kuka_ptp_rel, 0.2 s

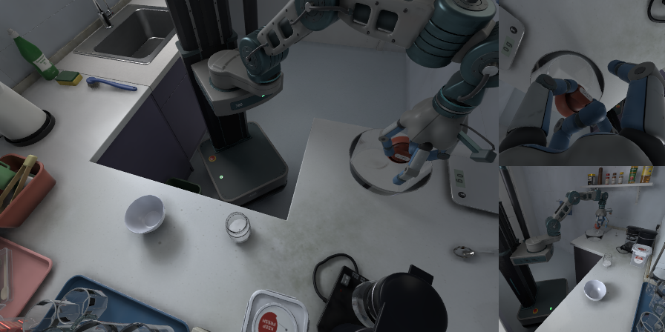R joints -28 13 37 60 -8 84 165, 659 213 974, -2 1 -100, -79 -62 1, 33, tips 0 -24 157, 70 0 157, 0 28 157, 23 0 98. Torso joints 537. Camera 786 -218 1450, -50 17 -85, 44 90 -8

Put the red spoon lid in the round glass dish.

PTP_REL {A1 0.55, A2 -0.70, A3 2.20, A4 -3.26, A5 -4.49, A6 1.11, A7 3.94}
GRIP(17.9)
